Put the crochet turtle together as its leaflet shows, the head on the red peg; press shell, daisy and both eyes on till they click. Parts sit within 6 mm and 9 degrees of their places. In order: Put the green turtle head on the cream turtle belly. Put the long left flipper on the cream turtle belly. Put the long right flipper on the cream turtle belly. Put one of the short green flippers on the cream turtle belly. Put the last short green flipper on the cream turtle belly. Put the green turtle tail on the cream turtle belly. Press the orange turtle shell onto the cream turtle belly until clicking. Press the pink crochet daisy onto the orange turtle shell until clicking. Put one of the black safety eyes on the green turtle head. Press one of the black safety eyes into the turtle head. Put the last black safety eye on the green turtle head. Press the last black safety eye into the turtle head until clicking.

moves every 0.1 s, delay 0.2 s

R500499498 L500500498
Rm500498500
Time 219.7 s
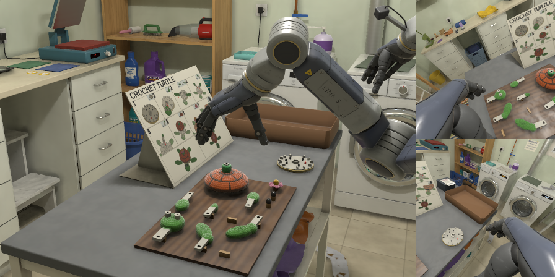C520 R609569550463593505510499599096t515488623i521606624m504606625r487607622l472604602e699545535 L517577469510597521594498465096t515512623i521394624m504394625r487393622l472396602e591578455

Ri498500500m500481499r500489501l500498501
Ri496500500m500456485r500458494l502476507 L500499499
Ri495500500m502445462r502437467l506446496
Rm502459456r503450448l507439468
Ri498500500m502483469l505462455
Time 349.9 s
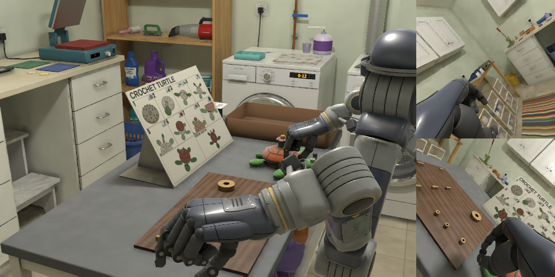C520 R563625555473596505404473503001t515536624i516560625m506545564r490542557l478542552e660628531 L497590379451587496587550507027t515482624i515424625m507456574r490460566l479461560e565617425

R527498541499508493500t501510497i501490497r500500499
R524499537497508489500t501508498i501492498
R519502532495506487500t501510497i501490497
R515503527494505487500t501506498i501494498
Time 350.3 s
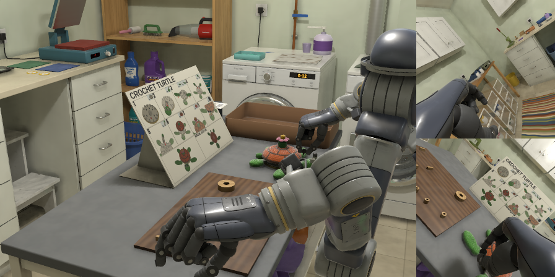C520 R575624573481598507403481514001t515537624i516560625m506545563r490543556l478542551e658627531 L497590380451587496587550507027t515482624i515424625m507456574r490460566l479461560e565617425

R511506518495503490500m500500501r500500501l501499501
R506509509497502494500
R503508503499501497500
R502504500
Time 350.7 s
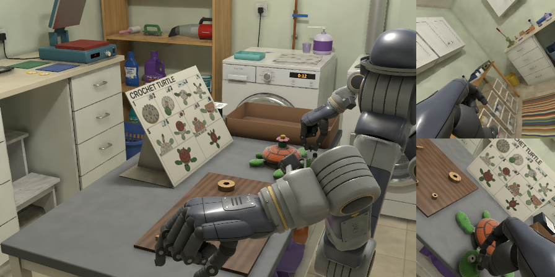C520 R581627583498600501402498521001t515536624i516561625m506545564r490543556l478541551e656627550 L497590380451587496587550507027t515482624i515424625m507456574r490460566l479461560e565617425

hold
hold
R501500500
R503503497
R505505494
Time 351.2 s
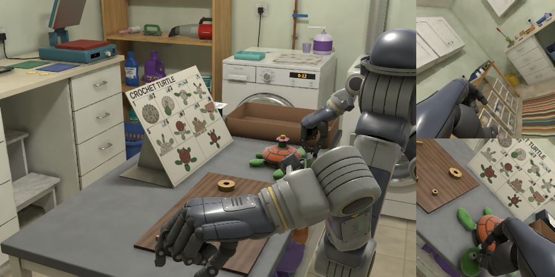C520 R582628583500600500402500522001t515536624i516561625m506545564r490543557l479541552e656627549 L497590380451587496587550507027t515482624i515424625m507456574r490460566l479461560e565617425

R504505495
R502505498
R501505500t500506499i501493498m500500501r500499501l500500501
R501505501
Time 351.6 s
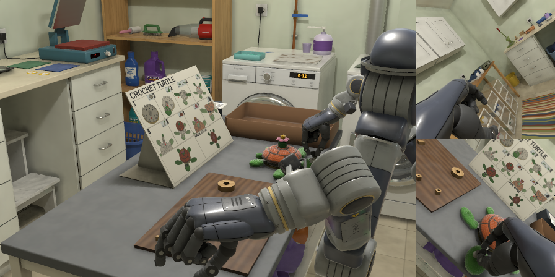C520 R583630581500600500402500522001t515536624i516561625m506545564r490543557l479541552e657628545 L497590380451587496587550507027t515482624i515424625m507456574r490460566l479461560e565617425

hold
R502501500
hold
hold
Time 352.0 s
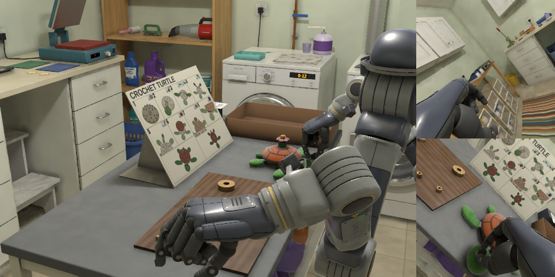C520 R583632582500600500402500522002t515536625i516561625m506545565r490542558l478541553e657628542 L497590380451587496587550507027t515482624i515424625m507456574r490460566l479461560e565617425

R501501500t500508497i501491497
R501502500
Rt500503499i500497499
Rt500499500i500501500
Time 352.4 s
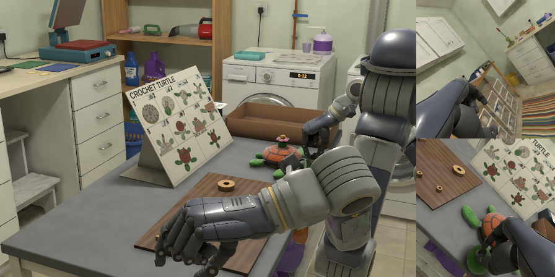C520 R583633581500600500402500522001t515536624i516560625m506545565r490542558l478541553e657628542 L497590380451587496587550507027t515482624i515424625m507456574r490460566l479461560e565617425

Rt500498500i500503500
Rt500496500i500503500
Rt501496500i500504500
Rt500492500i499505500m500499503r500500502l501499502
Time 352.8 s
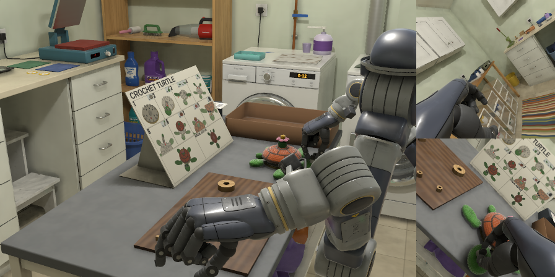C520 R583633581500600500402500522004t515534624i516563625m506545565r490542558l478541553e657628541 L497590380451587496587550507027t515482624i515424625m507456574r490460566l479461560e565617425

Rt500494500i499503500m500499504r500500504l500499504
Rm500500503l500499503
Rm500500502r500500503
Rm500500502l500500502
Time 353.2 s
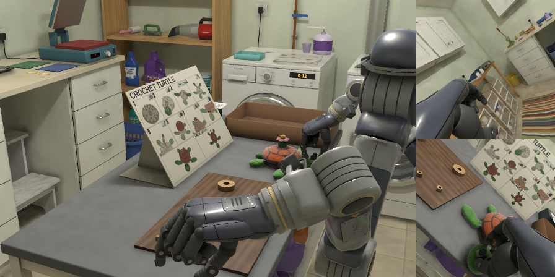C520 R583633581500600500402500522014t515527624i515567625m506544568r490542561l478540555e657628541 L497590380451587496587550507027t515482624i515424625m507456574r490460566l479461560e565617425

Rm500500502r500500502
R502499500500500501500m500500502r500500502
R504493500500500503500m500500502l501500502
R507487500501500506500m500500502r500499501
R512488498m500500502r500499501
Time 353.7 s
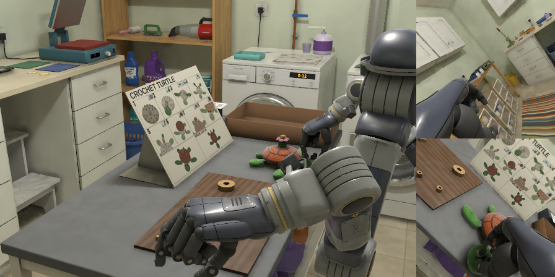C520 R583633581499600500402499522014t515526624i515568625m507543571r490542564l478540558e657628541 L497590380451587496587550507027t515482624i515424625m507456574r490460566l479461560e565617425

R515494497m500500502l500499501
R511500498m500500502r500499501
R505504499
R502507501
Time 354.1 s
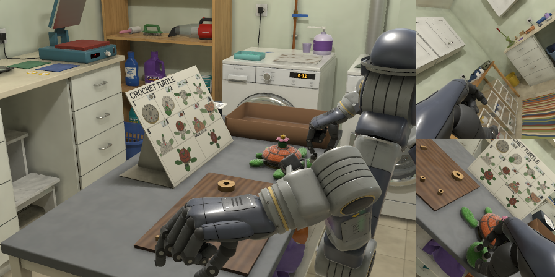C520 R587629581494600501403494522014t515526624i515568625m507543573r490541565l479539560e657628536 L497590380451587496587550507027t515482624i515424625m507456574r490460566l479461560e565617425

R501509501
R502512501
R502515502
R502515503i500501501
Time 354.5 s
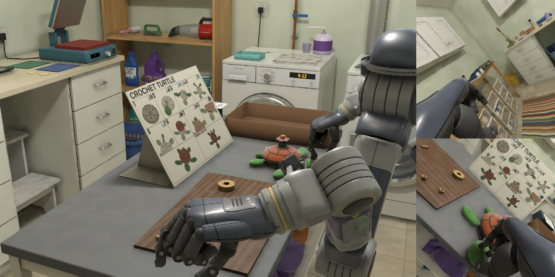C520 R587630580493600502403493521014t515526624i515567625m507543574r490540566l478539560e657628532 L497590379451587496587550507027t515482624i515424625m507456574r490460566l479461560e565617425

hold
hold
R502505501i500502502
R501497501
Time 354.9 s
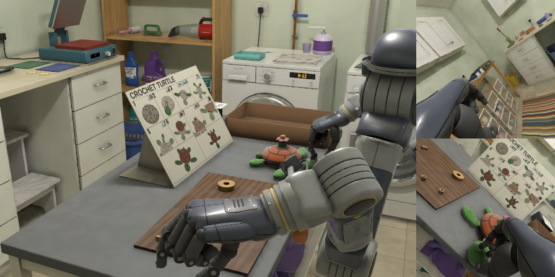C520 R587630581491600503403490521013t515526624i515566624m507543574r490540566l478539560e656627530 L497590379450587496586550507027t515482624i515424625m507456574r490460566l479461560e565617425

R493497503
R486501504t500503500i500497500
R488507502t501505499i501493498l501500499
R494511501t500503500i500496499l501500500
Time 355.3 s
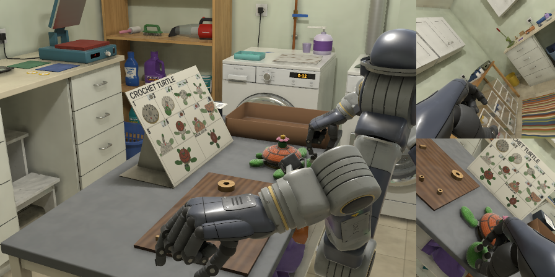C520 R585630581494600501403494522014t515526624i515568626m507543574r490540566l478539560e657628535 L497590380451587496587550507027t515482624i515424625m507456574r490460566l479461560e565617425

R499508500t500503499i500495499l500500499
Rt500506499i500493499m500500498r500500498l500501498
Rt500499500i500502500m499500500r499500500l500501500
Rt500502500i500499500r500500499
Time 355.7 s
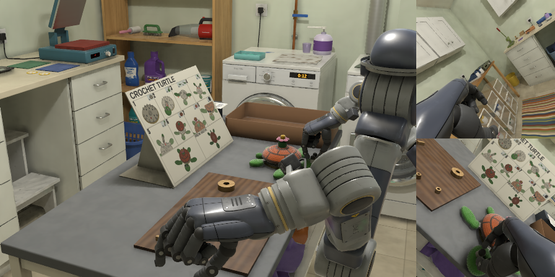C520 R583633582494600501403494522006t515531624i516562625m507543574r490540566l479539559e657628536 L497590380451587496587550507027t515482624i515424625m507456574r490460566l479461560e565617425

Rt501506499i501495499m500500498r500501498l500500499
Rt501510497i501490497r500500497l501500497
Rm500500497r500500497
Rt500509497i501491497m500500497r500500497l501501498
